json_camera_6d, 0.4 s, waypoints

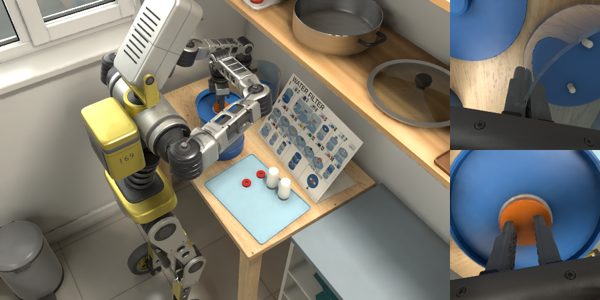R -15 -176 1688, 0 65 76, 15 75 -65, 22. L 77 -282 1945, 0 66 75, 89 -35 30, 3. Base. Camera 2134, 0 -66 -75
{"right": {"position": [-0.015, -0.176, 1.688], "rotation": [0.989, -0.115, 0.095, 0.149, 0.747, -0.648], "gripper": 0.022}, "left": {"position": [0.077, -0.282, 1.945], "rotation": [-0.459, -0.670, 0.583, 0.888, -0.347, 0.300], "gripper": 0.003}, "base": [0.000, 0.000, 0.000]}

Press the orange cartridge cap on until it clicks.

{"right": {"position": [-0.015, -0.169, 1.696], "rotation": [0.989, -0.114, 0.098, 0.150, 0.742, -0.653], "gripper": 0.022}, "left": {"position": [0.077, -0.290, 1.938], "rotation": [-0.458, -0.670, 0.584, 0.889, -0.345, 0.301], "gripper": 0.000}, "base": [0.000, 0.000, 0.000]}
